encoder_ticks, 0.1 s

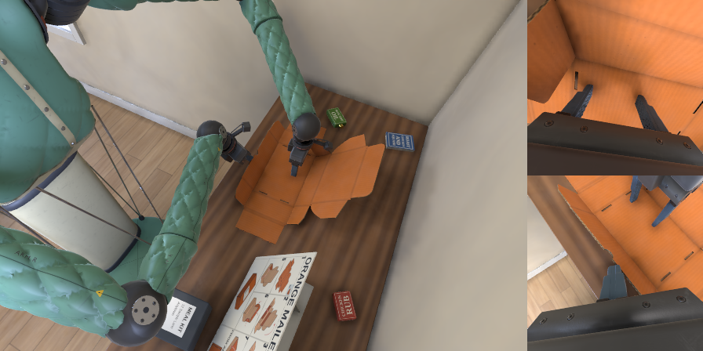R joints 54 -4 -104 100 22 -70 47, 437 403 923, 35 43 -83, 90 -40 17, 0. L joints 41 70 -75 105 64 -64 43, 593 492 875, 1 0 -100, 7 -100 0, 76. Torso joints 924. Base. Camera 748 -140 1801, -22 48 -85, 88 46 3
2663,2004,860,3185,2300,1252,2584,0,2515,2847,1194,3248,2777,1318,2536,76,924,0,0,2048

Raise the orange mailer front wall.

2619,2026,933,3169,2332,1261,2668,0,2512,2844,1190,3243,2776,1319,2532,76,922,0,0,2048
